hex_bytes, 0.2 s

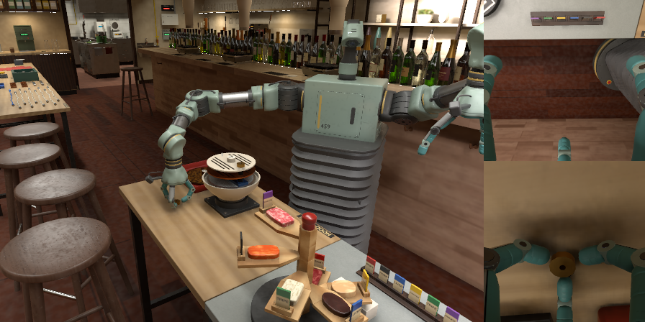R -238 628 1140, 0 100 0, 8 0 100, 36, tips 0 -26 133, 22 13 133, -22 13 133. L 482 270 706, 0 100 0, -89 0 46, 142, tips 0 82 147, 71 -41 147, -71 -41 147. Base. Camera 1411, 0 37 93, 100 0 0

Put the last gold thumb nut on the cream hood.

8017FA807800800800CFA8008418097CC7D88018337DB7FF800800800800800800000800800800800800800800800800800800800
